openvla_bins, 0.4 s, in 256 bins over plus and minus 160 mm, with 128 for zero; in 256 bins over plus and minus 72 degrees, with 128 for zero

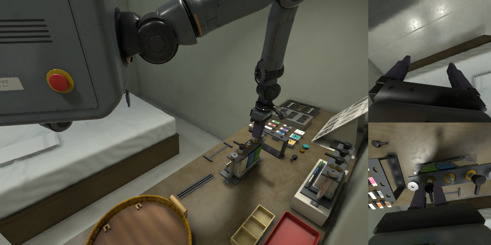R 332 51 795, 1 86 51, -75 35 -57, 22. L -370 -101 1004, 1 86 51, -99 8 -11, 94. Base. Camera 1423, -1 -86 -51

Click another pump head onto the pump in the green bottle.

128 133 131 128 128 128 1 128 128 128 128 128 128 255 128 128 128
